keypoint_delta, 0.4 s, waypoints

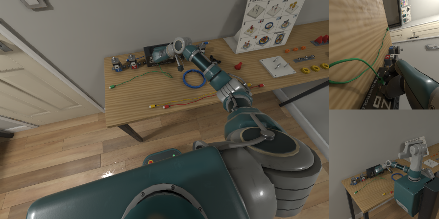R -40 511 580, -14 79 59, -97 1 -24, 3, tips 17 34 123, 16 59 125, 7 45 62, -10 43 55, -22 42 50. Base. Camera 563, 0 91 42, 100 0 0

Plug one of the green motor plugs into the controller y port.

R499500512495500500504499502t500522491i504477490m500500500r500500500l500500500 B500500500
